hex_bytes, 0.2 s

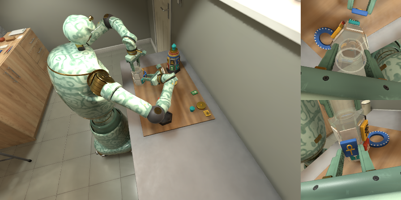R -100 677 756, -79 31 53, 56 1 83, 31. L -171 618 806, 0 100 1, -57 0 -82, 52. Base. Camera 787, -8 78 62, 99 11 0

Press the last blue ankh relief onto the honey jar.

8017FD8067F980B7FCFFB8008008008008008009F4800800800
